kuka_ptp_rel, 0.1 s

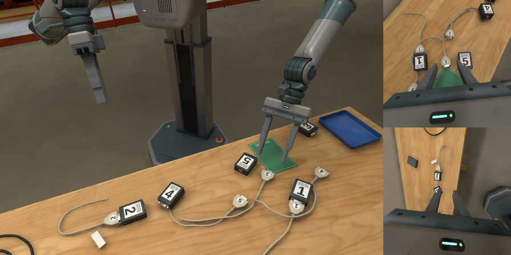R joints 76 0 -61 84 -121 96 120, 674 150 285, 28 28 -92, -68 -61 -40, 36. L joints 23 94 -57 108 -114 23 24, 508 597 72, 56 -7 -83, -13 -99 0, 62. Torso joints 756. Camera 1059 636 645, -66 -37 -65, -43 90 -7

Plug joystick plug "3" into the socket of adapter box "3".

; hold
